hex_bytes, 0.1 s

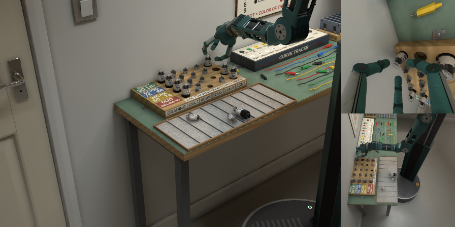R 140 758 1830, -49 80 36, -21 29 -93, 44, tips 0 -30 152, 26 15 152, -27 15 152. Base. Camera 859, -2 49 87, 100 4 0

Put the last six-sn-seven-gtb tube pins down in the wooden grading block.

8038C376778B8D7827B29800800800800800800800800800800800800
